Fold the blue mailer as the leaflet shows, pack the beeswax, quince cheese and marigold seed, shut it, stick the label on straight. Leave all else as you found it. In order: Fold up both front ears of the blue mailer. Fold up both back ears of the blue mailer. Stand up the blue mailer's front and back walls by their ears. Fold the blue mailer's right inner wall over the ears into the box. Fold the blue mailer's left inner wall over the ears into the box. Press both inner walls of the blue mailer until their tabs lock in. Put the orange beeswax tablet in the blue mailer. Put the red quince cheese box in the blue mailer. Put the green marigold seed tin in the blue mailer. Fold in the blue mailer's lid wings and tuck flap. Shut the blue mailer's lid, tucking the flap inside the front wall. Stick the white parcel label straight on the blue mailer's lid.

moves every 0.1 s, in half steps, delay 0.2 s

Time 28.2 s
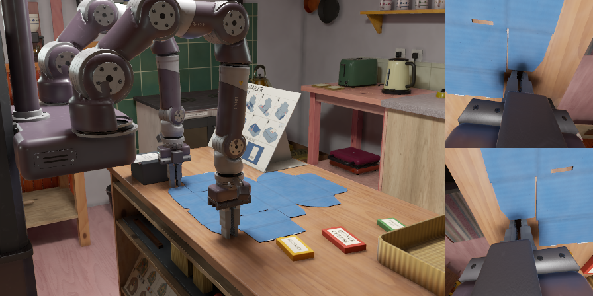C515 R504629515500600500586500551012e501503514 L461630604501600499407500462010e450504599

R496508511 L502508489
R495508512 L503508487
R494508510
R494508510 L504508489
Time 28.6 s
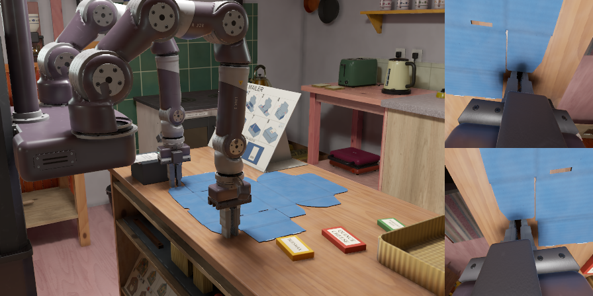C515 R504629515500600500586500550012e501503515 L461630604500600500408500462010e450504598

L504508489496500501503
L504508489496500501503
hold
hold
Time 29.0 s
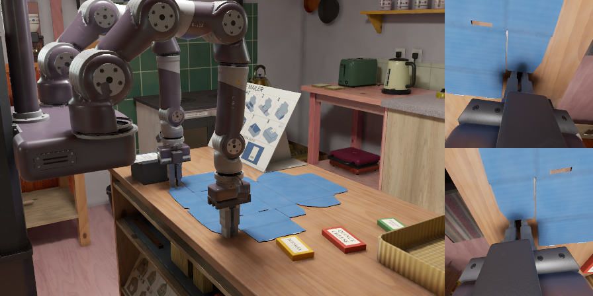C515 R504629515500600499587500550012e501503515 L461630604501600500408501461013e451504599

R495508512502498489500 L504508489503502493500
R496506509498498476500e473504525 L504506489508502484500e474508475
R496504509504500472500 L504504489514500482500
R496504509512500474500 L504502489521496483500
